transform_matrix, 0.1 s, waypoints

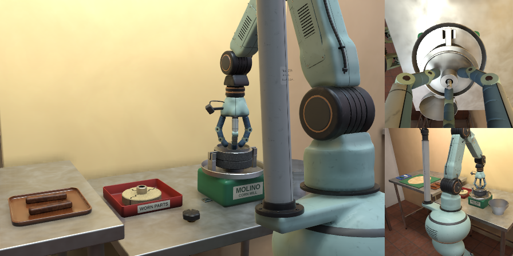R 358 12 972, 0 0 -100, 86 -50 0, 37, tips 0 -27 145, 24 13 146, -22 13 145. Base. Camera -623 664 1232, 87 -45 -18, -46 -89 1
matrix: 0.504 0.864 -0.003 0.358 0.864 -0.504 -0.001 0.012 -0.002 -0.002 -1.000 0.972; gripper: 0.037; thumb: 0.000 -0.027 0.145; index: 0.024 0.013 0.146; middle: -0.022 0.013 0.145
base: 0.000 0.000 0.000

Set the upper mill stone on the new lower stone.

matrix: 0.498 0.867 -0.002 0.358 0.867 -0.498 -0.006 0.012 -0.006 0.001 -1.000 0.994; gripper: 0.049; thumb: 0.000 -0.031 0.146; index: 0.030 0.017 0.146; middle: -0.027 0.015 0.146
base: 0.000 0.000 -0.001
